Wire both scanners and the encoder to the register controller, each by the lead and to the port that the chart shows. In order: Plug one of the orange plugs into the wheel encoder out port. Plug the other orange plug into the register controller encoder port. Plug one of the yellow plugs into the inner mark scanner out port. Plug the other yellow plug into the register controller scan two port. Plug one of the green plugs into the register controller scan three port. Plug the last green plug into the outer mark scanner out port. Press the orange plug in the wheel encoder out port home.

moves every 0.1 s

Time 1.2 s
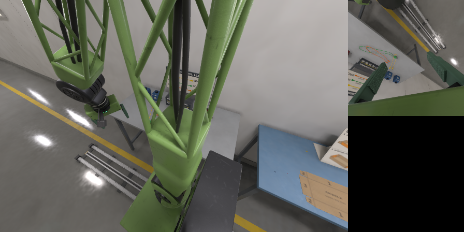C546 R430605342495596526413508451104e503462282 E439546

hold
B498500497
B491500488
B483499475
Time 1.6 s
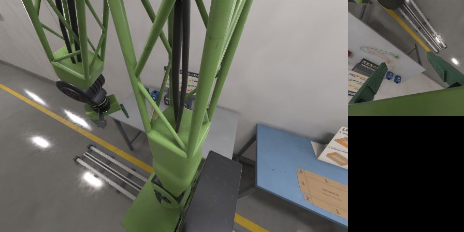C546 R430605342495596526413509451104e502462282 E439546

B473498463
B465498452
B458496443
B453493434
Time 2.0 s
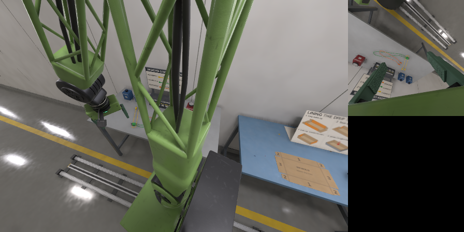C546 R430605342495596526413508451104e501462283 E439546

B448490428
B445487424
B443483422
B444480421
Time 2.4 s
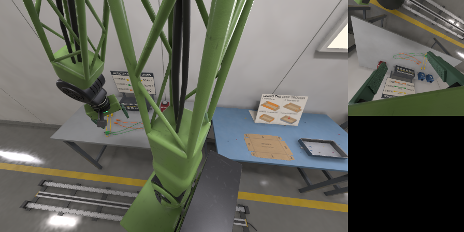C546 R430605342495597526413508451104e500462282 E439546

B448477423
B453476428
B458476434
B464477441
